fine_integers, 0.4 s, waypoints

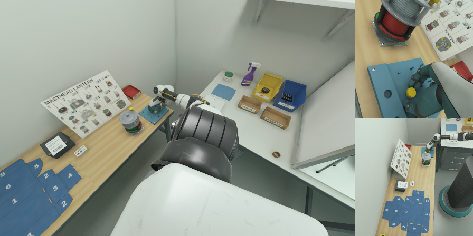R 392 -560 829, 0 -1 -100, 92 38 0, 30, tips 15 24 124, 24 69 126, 6 69 125, -10 40 66, -22 39 60. Base. Head -69 54. Camera 17 -75 1553, 22 -55 -81, -93 -37 0
39193,-56039,82908,17406,26110,-73,2963,1529,2447,12414,2404,6891,12567,631,6928,12539,-978,4041,6584,-2155,3900,5968,0,0,0,-11960,9404

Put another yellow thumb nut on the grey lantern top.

39201,-56012,82901,17358,26229,-76,1662,1538,3026,12415,2408,5948,12578,629,6178,12543,-980,4041,6560,-2136,3903,5900,16,-61,-1,-11808,9306
